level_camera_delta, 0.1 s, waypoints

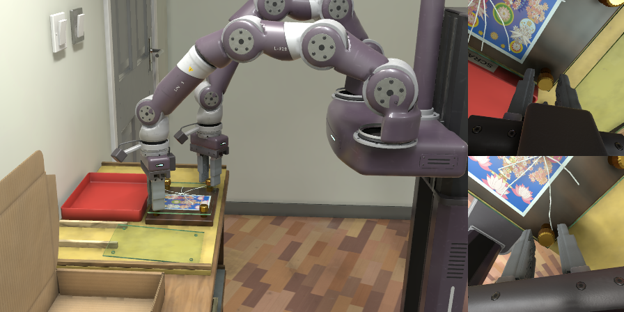R -56 551 1448, 1 100 0, -75 1 66, 32. L -177 551 1290, 1 100 -1, 36 -1 -93, 31. Base. Camera 613, 0 32 95, 100 -1 0

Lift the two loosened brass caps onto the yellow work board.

R500501500500499500468 L500501499500499500469 B500500500
